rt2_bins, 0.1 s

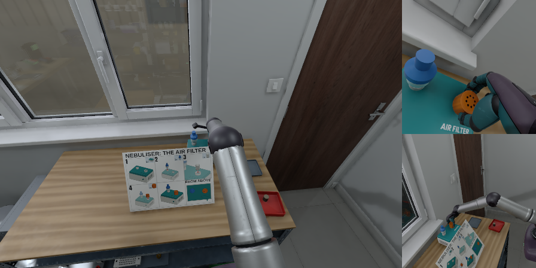R 797 -12 980, -1 1 -100, 95 -30 -2, 39, tips 15 20 124, 24 74 125, 5 74 125, -10 40 61, -21 40 55. Base. Camera 28 145 1693, 76 -9 -64, -11 -99 0

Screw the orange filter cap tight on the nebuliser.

0 128 128 128 126 127 96 190 128 128 128 128 128 128 128 128 128 128 128 128 128 128 128 128 128 128
